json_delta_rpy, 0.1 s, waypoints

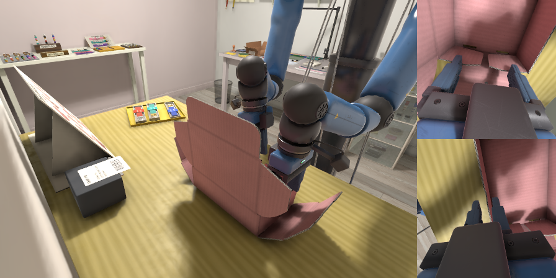R 481 -8 99, 3 27 -96, 100 -5 2, 22. L 567 123 84, 0 0 -100, -100 4 0, 85. Base. Camera 972 285 467, -60 -61 -51, -72 70 2

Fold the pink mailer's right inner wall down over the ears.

{"right": {"position": {"x": 15.6, "y": -34.9, "z": 34.5}, "rotation": {"roll": 3.6, "pitch": -4.0, "yaw": -6.1}}, "left": {"position": {"x": 1.6, "y": 0.2, "z": -9.8}, "rotation": {"roll": -0.2, "pitch": 0.8, "yaw": 0.1}, "grip": 0.91}, "base": {"forward": 0.0, "left": 0.1, "turn_left": 0.0}}
